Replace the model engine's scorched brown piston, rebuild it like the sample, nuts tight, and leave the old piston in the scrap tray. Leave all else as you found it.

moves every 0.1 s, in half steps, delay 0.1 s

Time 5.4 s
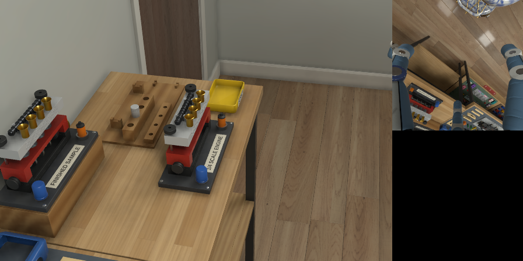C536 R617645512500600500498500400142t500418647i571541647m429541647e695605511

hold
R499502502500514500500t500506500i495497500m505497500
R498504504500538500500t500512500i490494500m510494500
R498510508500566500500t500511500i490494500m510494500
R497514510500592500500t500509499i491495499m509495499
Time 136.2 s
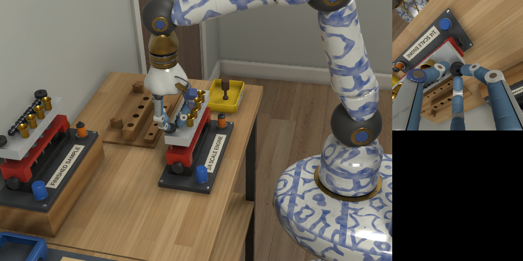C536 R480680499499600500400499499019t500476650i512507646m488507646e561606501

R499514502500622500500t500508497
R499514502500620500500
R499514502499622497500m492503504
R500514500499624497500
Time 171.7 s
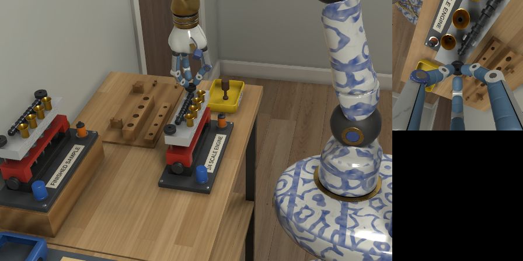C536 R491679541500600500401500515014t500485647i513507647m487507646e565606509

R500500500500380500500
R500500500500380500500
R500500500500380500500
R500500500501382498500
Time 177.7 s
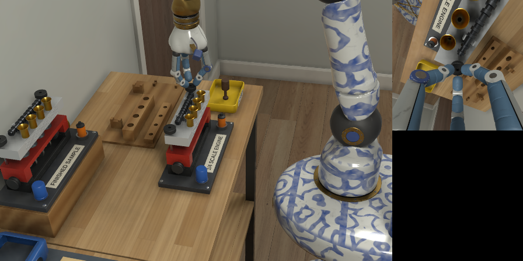C536 R492679542499600500401499516014t500485647i513508647m488507647e566605508

R500500500500382500500
R500500500500380500500
R500500500500380500500
R500500500500382500500
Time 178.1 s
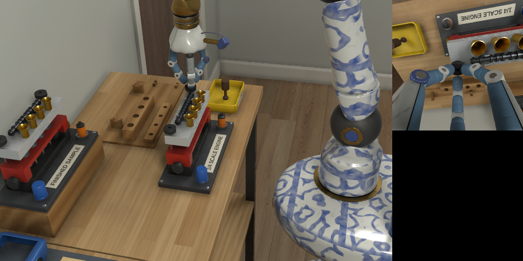C536 R492679541499600500426500433014t500485647i513508647m488507647e566605509

R500500500501380498500
R500500500501380498500
R500500500500380500500
R500500500500380500500
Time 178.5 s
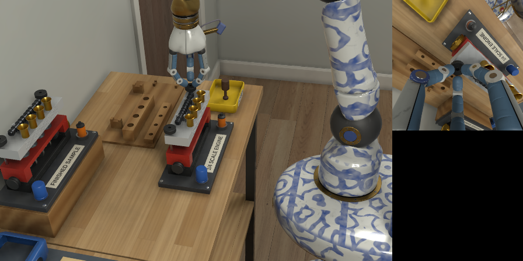C536 R491679541500600500506500400014t500485647i513508647m488507647e566606510

R500500500500382500500
R500502500500388500500
R502510501500430500500
R500518500500482500500
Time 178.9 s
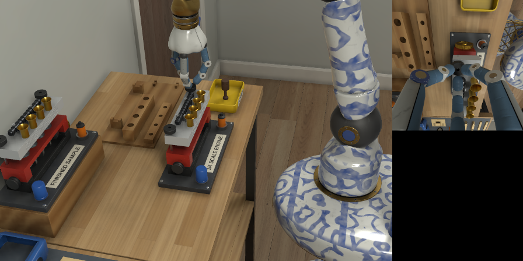C536 R491679541500600500577500436014t500485647i513508647m488507647e566606510

R500514500500546500500
R499514502500596500500
R497512501500618500500
R497512501500622500500m499500501
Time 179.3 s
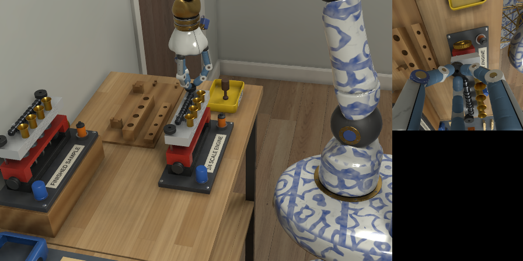C536 R492680541500600500546500411013t500485647i513506646m488507646e566605510

R499512502500624500500
R499512502500624500500
R499512502500622500500
R499512502500622500500i500502502m498500502
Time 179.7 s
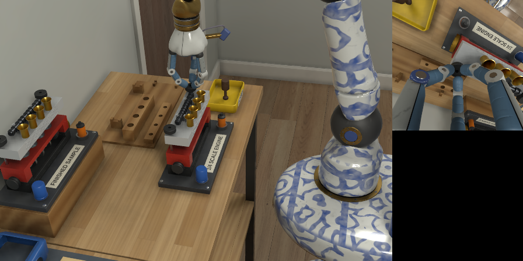C536 R492680541499600500459500409013t500485647i513506646m488508646e566606509

R499512502498622499500
R499512502498622499500i500503502
R499512502501624498500
R501512503501622498500
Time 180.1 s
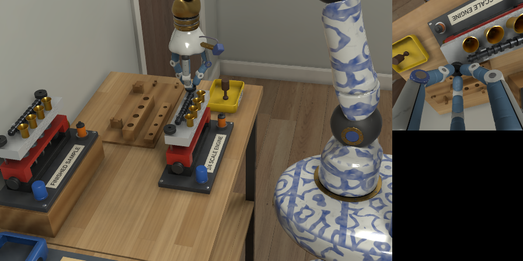C536 R491680541499600500403499475012t500485647i512506646m488507646e565606509

R501514503498622499500
R502514501498622499500i500504502m497500502
R500514500498624499500
R500514500499622497500
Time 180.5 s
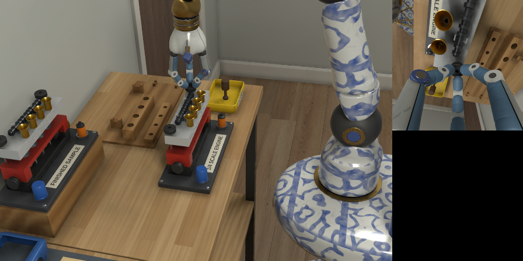C536 R491680541499600500419499559013t500485647i512507647m488508646e565606508

R502514501499622497500
R502514501500622500500
R502514501500622500500
R500514500498624499500
